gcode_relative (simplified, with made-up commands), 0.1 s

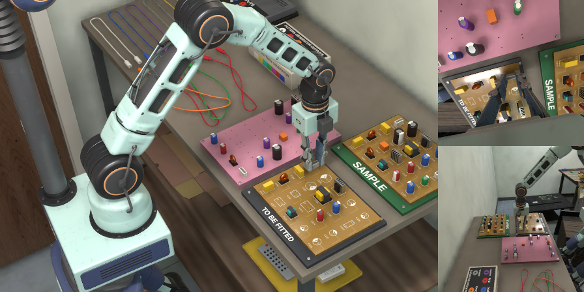R 528 13 28, 0 0 -100, 100 8 0, 23. Camera -176 -1094 1312, 28 68 -68, 89 -44 -7

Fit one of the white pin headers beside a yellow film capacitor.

G91 G1 X0.0 Y-0.1 Z0.7 A0.0 B0.0 C0.0 S32.9
